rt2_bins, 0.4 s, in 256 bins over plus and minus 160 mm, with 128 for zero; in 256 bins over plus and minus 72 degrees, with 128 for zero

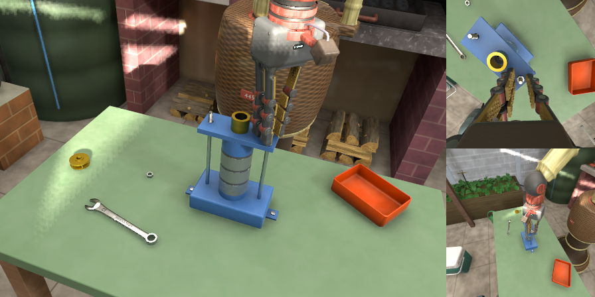R 596 186 206, 0 0 -100, -82 57 0, 21. Camera 1091 317 547, -72 -31 -62, -44 89 6

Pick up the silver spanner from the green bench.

0 128 128 128 128 128 112 237
